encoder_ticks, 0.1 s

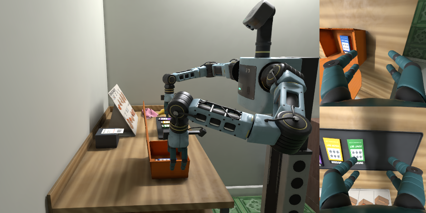R joints 79 79 -88 103 86 -81 -69, 437 -400 109, 0 0 -100, -6 100 0, 66, tips 19 -41 131, 19 41 131, -19 41 131, -19 -41 131. L joints 31 58 -24 99 85 -95 -64, 464 296 130, 1 -38 -93, -3 93 -38, 67, tips 19 41 131, 19 -42 131, -19 -42 131, -19 42 131. Torso joints 754. Base. Camera 547 1083 490, -3 -98 -22, -100 3 -1
2946,2943,1043,3218,3027,1122,1262,66,19,-41,131,19,41,131,-19,41,131,-19,-41,131,2400,2709,1775,3177,3011,972,1321,67,19,41,131,19,-42,131,-19,-42,131,-19,42,131,754,0,0,2048

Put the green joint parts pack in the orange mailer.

2899,2959,1026,3122,3026,1188,1148,67,19,-41,131,19,41,131,-19,42,131,-19,-42,131,2401,2708,1774,3175,3010,971,1321,67,19,42,131,19,-42,131,-19,-42,132,-19,42,131,754,0,0,2048
